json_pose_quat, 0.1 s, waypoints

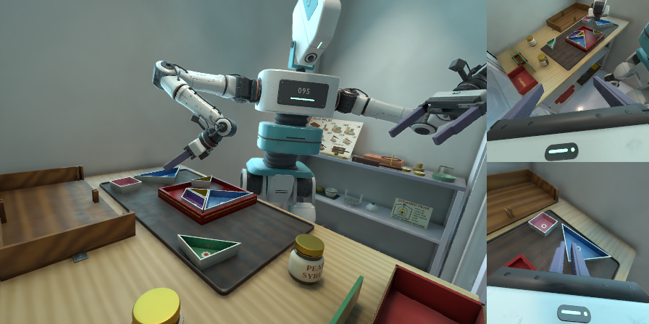R 250 -496 75, -22 -75 -63, -97 22 7, 15. L 502 200 281, 6 -74 -67, -100 -6 -2, 128. Camera 1070 -329 321, -96 12 -25, 10 99 9
{"right": {"position": [0.250, -0.496, 0.075], "rotation": [0.356, 0.573, -0.697, 0.244], "gripper": 0.015}, "left": {"position": [0.502, 0.200, 0.281], "rotation": [0.272, 0.660, -0.631, 0.303], "gripper": 0.128}}

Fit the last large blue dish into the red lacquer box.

{"right": {"position": [0.246, -0.518, 0.074], "rotation": [0.337, 0.641, -0.633, 0.275]}, "left": {"rotation": [0.271, 0.662, -0.630, 0.303]}}
